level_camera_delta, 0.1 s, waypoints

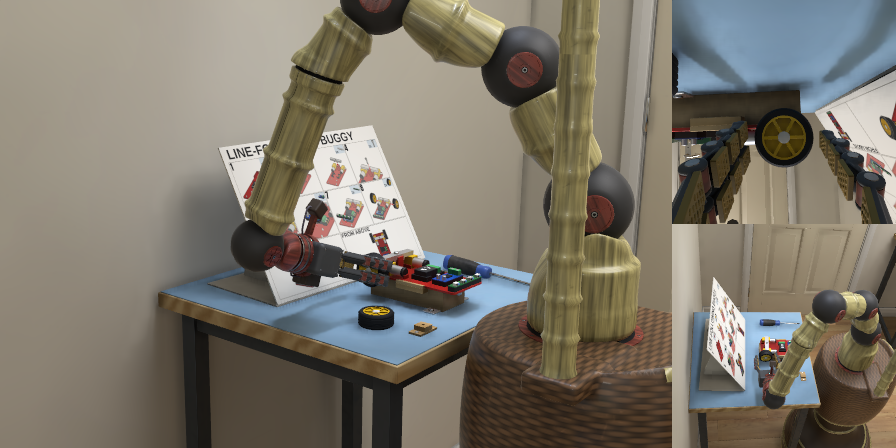R 52 470 1590, 61 34 71, -76 0 65, 71. Camera 534, 0 24 97, 100 -1 0

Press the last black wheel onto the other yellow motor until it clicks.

R491487474501504521506
